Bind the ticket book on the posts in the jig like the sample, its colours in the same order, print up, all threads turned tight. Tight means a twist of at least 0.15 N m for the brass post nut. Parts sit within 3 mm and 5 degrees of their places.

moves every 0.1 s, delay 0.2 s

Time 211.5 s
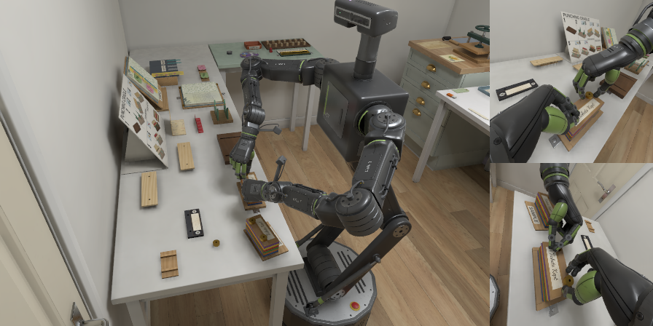C537 R504710521500600500454500411026t515527624i523567625m506567625r490540566l479539559e514645617 L515712501515570570597501478000t517459624i524449625m506455619r490459561l478460555e570647404

hold
hold
hold
R501500499501485500500e496483500
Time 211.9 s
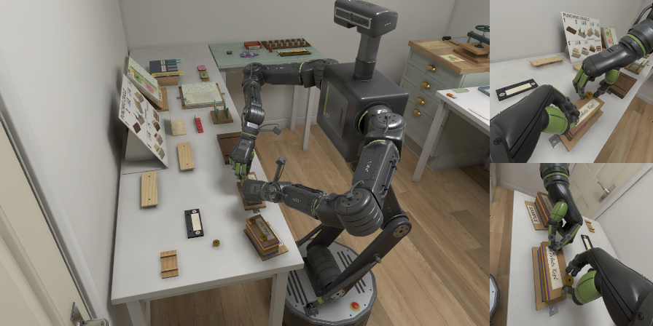C537 R504710521500600500454500411026t515527624i523567625m506567625r490540566l479539559e516653619 L515712501515570570597501478000t517459624i524449625m506455619r490459561l478460555e570647404

R502500499501471500500e492465497
R501499500500467500500e490456491
R500499501500468500500
R499499500500469500500
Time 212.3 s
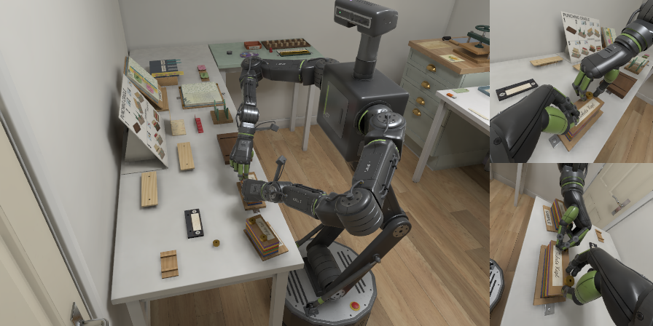C537 R505711521500600501486501401026t515527624i523567625m506567625r490540566l479539559e513641617 L515712501515570570597501478000t516459624i524449625m506455619r490459561l478460555e569647404

R500499499500468499500
R501500500500467499500
R501500500499460500500
R501499500500452500500e491513470
